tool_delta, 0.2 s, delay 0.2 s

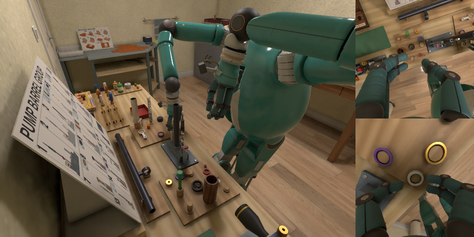R -27 571 816, 1 100 3, 37 -4 93, 43, tips 0 -30 129, 12 29 131, -12 29 131. L 97 284 486, -26 97 -4, -15 0 99, 28, tips 0 23 146, 12 -23 148, -12 -22 147. Base. Camera 617, -1 54 84, 100 1 0

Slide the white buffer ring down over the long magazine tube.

R500500500500500500499t500500500i500501500m500501500 L500500500500500500598t500551500i500448499m500449500 B500500500
